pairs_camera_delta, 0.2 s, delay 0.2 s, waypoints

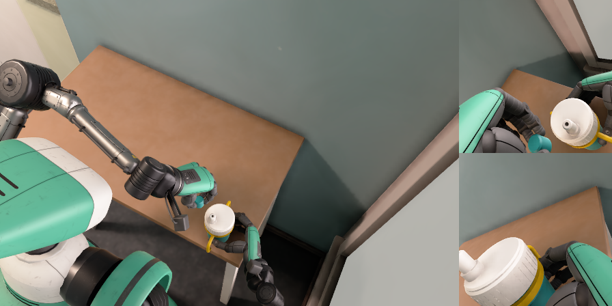R -21 195 1012, -83 -23 51, 49 -74 46, 59, tips 16 8 125, 21 82 125, 4 81 126, -12 79 121, -28 77 109. L -71 113 906, -6 51 86, -84 43 -32, 14, tips 15 -32 124, 21 -61 125, 4 -62 125, -12 -56 122, -27 -58 109. Base. Camera 1856, 5 -51 -86

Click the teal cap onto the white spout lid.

R: position x=+0 y=+0 z=-1 rotation rx=-0.1 ry=-0.5 rz=-0.3 grip=-16 thumb thumb_x=+0 thumb_y=+16 thumb_z=-1 index index_x=+0 index_y=-8 index_z=-1 middle middle_x=+1 middle_y=-7 middle_z=-1 ring ring_x=+0 ring_y=-1 ring_z=+0 little little_x=+0 little_y=+0 little_z=+0 | L: position x=+32 y=+26 z=-11 rotation rx=+0.4 ry=-1.6 rz=-3.8 grip=-14 thumb thumb_x=+1 thumb_y=-10 thumb_z=-3 index index_x=-1 index_y=+8 index_z=-3 middle middle_x=+1 middle_y=+3 middle_z=-1 ring ring_x=+0 ring_y=+1 ring_z=+0 little little_x=+0 little_y=-1 little_z=+0 | base forward=+0 left=+0 turn_left=+0.0
